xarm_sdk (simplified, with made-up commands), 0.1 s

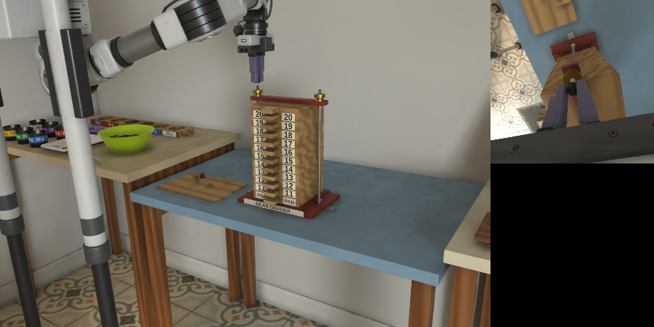R 676 -260 360, -2 0 -100, 99 -15 -2, 14. Base. Camera -507 -945 535, 81 50 -30, 52 -85 -4
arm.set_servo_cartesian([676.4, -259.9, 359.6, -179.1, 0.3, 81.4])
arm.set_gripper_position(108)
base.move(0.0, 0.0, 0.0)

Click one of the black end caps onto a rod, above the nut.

arm.set_servo_cartesian([676.4, -259.9, 353.6, -179.1, 0.3, 81.4])
arm.set_gripper_position(1)
base.move(0.0, -0.2, 0.0)
